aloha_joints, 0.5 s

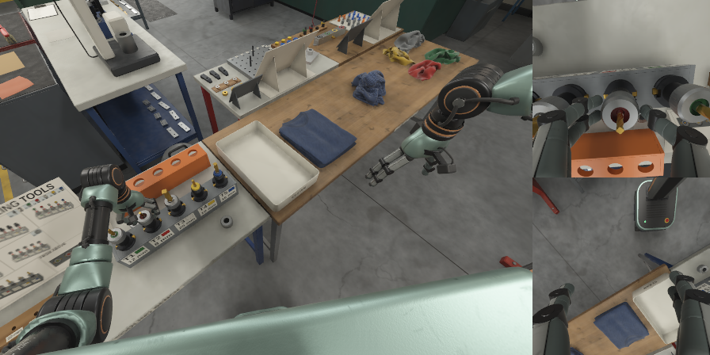R joints -17 116 122 -77 61 123, 394 -396 420, 0 0 -100, 0 100 0, 126, tips 0 -75 146, 12 74 147, -12 74 147. L joints 18 16 79 16 -97 -70, 513 354 167, 0 0 -100, -39 92 0, 51, tips 0 35 145, 12 -33 146, -12 -33 146. Torso joints 924. Base. Camera 125 -12 875, 56 -9 -82, -16 -99 0
[0.318, 0.287, 1.373, 0.272, -1.696, -1.230, 0.40, 0.000, 0.035, 0.145, 0.012, -0.033, 0.146, -0.012, -0.033, 0.146, -0.303, 2.030, 2.137, -1.344, 1.070, 2.150, 1.00, 0.000, -0.075, 0.146, 0.012, 0.074, 0.147, -0.012, 0.074, 0.147, 0.924, 0.000, 0.000, 0.000]

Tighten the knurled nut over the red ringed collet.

[0.313, 0.284, 1.380, 0.269, -1.698, -0.102, 0.41, 0.000, 0.034, 0.145, 0.012, -0.033, 0.146, -0.012, -0.034, 0.146, -0.304, 2.031, 2.137, -1.343, 1.069, 2.150, 1.00, 0.000, -0.075, 0.146, 0.012, 0.074, 0.147, -0.012, 0.074, 0.147, 0.924, 0.000, 0.000, 0.000]
